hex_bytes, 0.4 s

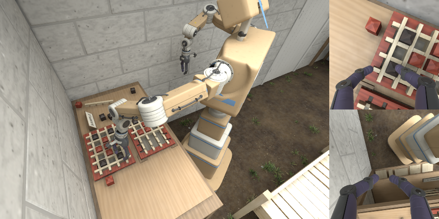R 157 737 1100, 0 100 0, 28 0 -96, 20, tips 0 -19 146, 0 18 147. L -225 822 438, -16 96 -23, -81 1 59, 45, tips 0 31 146, 0 -30 146. Base. Camera 1718, 1 73 69, 100 -1 0

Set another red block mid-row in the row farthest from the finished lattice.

800800800800800800D57800800800800800800AFC7378ED6DE8F9B37A4B800800800800800800800800800
